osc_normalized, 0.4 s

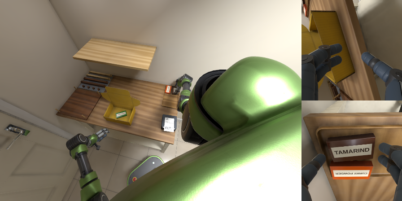R 507 -687 43, 16 16 -97, -69 72 1, 91, tips 0 -55 145, 12 53 146, -12 54 147. L 504 74 71, 18 -77 -61, -2 62 -79, 33, tips 0 26 146, 12 -25 147, -12 -25 147. Base. Head -37 56. Camera 91 -45 919, 44 -34 -83, -61 -79 0

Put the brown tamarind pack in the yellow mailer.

[-0.042, 0.037, -0.065, 0.000, 0.000, 0.000, -0.48, 0.000, 0.000, 0.000, 0.000, 0.000, 0.000, 0.000, 0.000, 0.000, 0.000, 0.000, 0.000, 0.000, 0.000, 0.000, 0.47, 0.000, 0.000, 0.000, 0.000, 0.000, 0.000, 0.000, 0.000, 0.000, 0.000, 0.000, 0.000, 0.000, 0.000]
